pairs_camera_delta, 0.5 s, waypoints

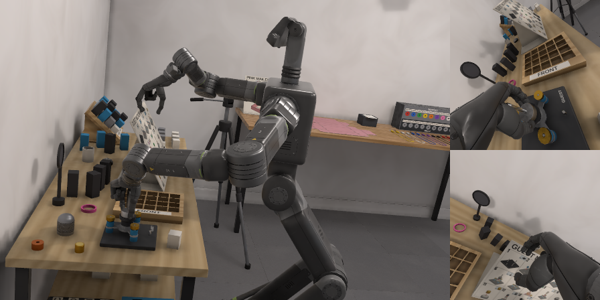R -276 -150 1771, -14 95 27, -99 -16 6, 45, tips 15 17 124, 24 77 125, 7 77 126, -10 40 66, -21 40 59. L -289 181 1431, -14 95 27, 42 30 -85, 34, tips 15 -22 124, 24 -70 125, 6 -72 126, -10 -42 57, -22 -41 52. Base. Camera 690, 14 -95 -27

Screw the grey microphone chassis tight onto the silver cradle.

R: position x=-1 y=+0 z=+0 rotation rx=-0.2 ry=+0.4 rz=+0.1 grip=-1 thumb thumb_x=-1 thumb_y=+0 thumb_z=+0 index index_x=+0 index_y=-1 index_z=+0 middle middle_x=+0 middle_y=+0 middle_z=+0 ring ring_x=+0 ring_y=+0 ring_z=+0 little little_x=+0 little_y=+0 little_z=+0 | L: position x=+2 y=+0 z=+2 rotation rx=-8.6 ry=+59.2 rz=+16.5 grip=-15 thumb thumb_x=+2 thumb_y=-22 thumb_z=-6 index index_x=-1 index_y=+9 index_z=-2 middle middle_x=+0 middle_y=+13 middle_z=-4 ring ring_x=+0 ring_y=-1 ring_z=-1 little little_x=+1 little_y=+1 little_z=+1 | base forward=+0 left=+0 turn_left=+0.0
